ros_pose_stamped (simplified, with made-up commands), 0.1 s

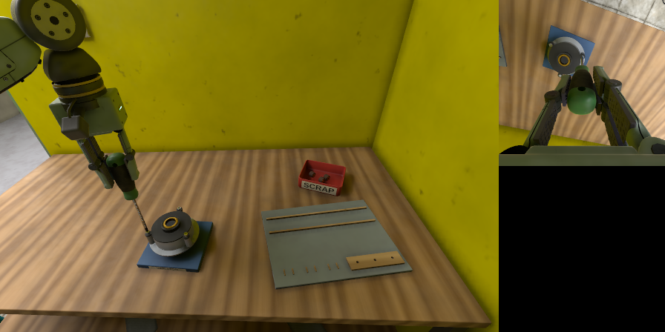R 611 196 253, 0 0 -100, -54 84 0, 31. Base. Camera 359 -165 511, 75 30 -58, 33 -94 -6
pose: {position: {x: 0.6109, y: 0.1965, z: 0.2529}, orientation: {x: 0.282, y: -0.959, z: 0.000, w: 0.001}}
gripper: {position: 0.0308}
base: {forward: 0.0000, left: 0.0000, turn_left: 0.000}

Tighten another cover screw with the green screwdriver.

pose: {position: {x: 0.6110, y: 0.1972, z: 0.2534}, orientation: {x: 0.509, y: -0.861, z: 0.000, w: 0.001}}
gripper: {position: 0.0216}
